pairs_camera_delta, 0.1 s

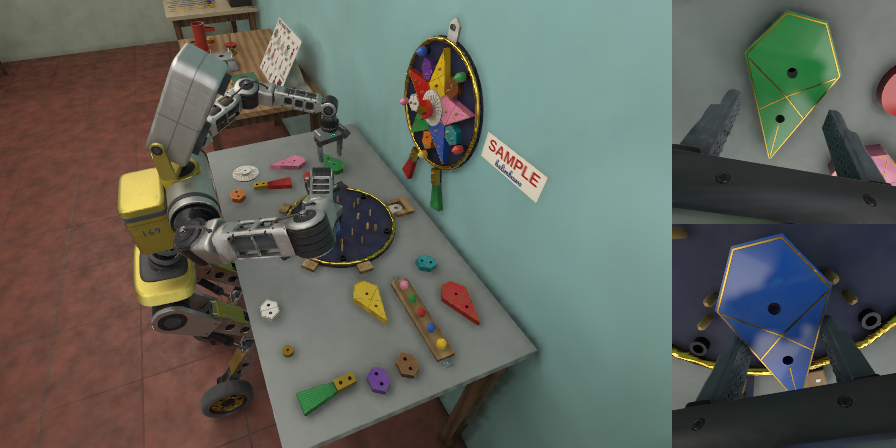R -41 28 1173, -1 72 69, 86 35 -36, 60. L -23 -269 1499, 0 71 70, -85 37 -38, 73. Base. Camera 900, 0 -71 -70

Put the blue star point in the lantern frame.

R: position x=+1 y=-7 z=+12 rotation rx=+0.5 ry=+2.0 rz=+1.2 grip=-4 | L: position x=+0 y=+0 z=+0 | base forward=+0 left=+0 turn_left=+0.0
